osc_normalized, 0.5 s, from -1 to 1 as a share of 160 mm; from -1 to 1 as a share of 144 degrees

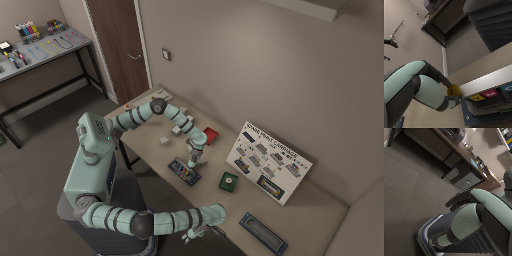R 523 -309 180, 0 1 -100, -96 -30 0, 63, tips 13 2 105, 18 77 106, 3 77 105. L 516 100 99, 0 0 -100, 40 92 0, 11, tips 15 -22 104, 13 -55 105, 6 -38 53. Base. Camera 520 -668 1314, 0 67 -74, 100 -2 -1

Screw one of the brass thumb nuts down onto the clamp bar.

[0.000, 0.000, 0.000, 0.000, 0.000, 0.000, -0.56, 0.000, 0.000, 0.000, 0.000, 0.000, 0.000, 0.000, 0.000, 0.000, -0.002, 0.002, 0.001, 0.000, 0.000, 0.000, 0.48, 0.006, 0.092, 0.014, -0.007, -0.089, 0.014, 0.000, 0.007, 0.028, 0.000, 0.000, 0.000]
